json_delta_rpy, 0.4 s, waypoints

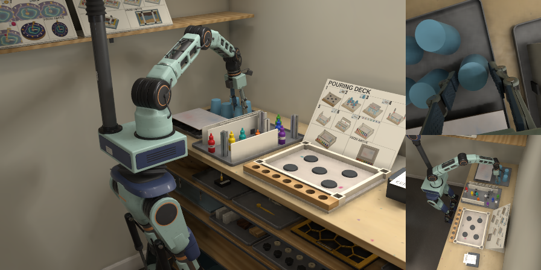R 677 282 934, 18 1 -98, 0 -100 -1, 58. Base. Camera -719 -1345 1647, 54 76 -37, 80 -59 -4

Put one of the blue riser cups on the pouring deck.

{"arm": {"position": {"x": 0.1, "y": 0.0, "z": 0.1}, "grip": 0.34}, "base": {"forward": -0.2, "left": 0.0, "turn_left": 0.0}}
